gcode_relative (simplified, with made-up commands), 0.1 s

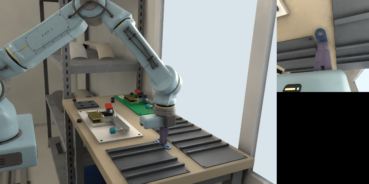R 557 -244 8, 0 0 -100, 100 1 0, 0. Base. Camera 160 -897 352, 41 88 -24, 91 -42 3

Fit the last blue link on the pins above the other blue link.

G91 G1 X-0.2 Y7.4 Z0.0 A0.0 B0.0 C0.0 S0.4
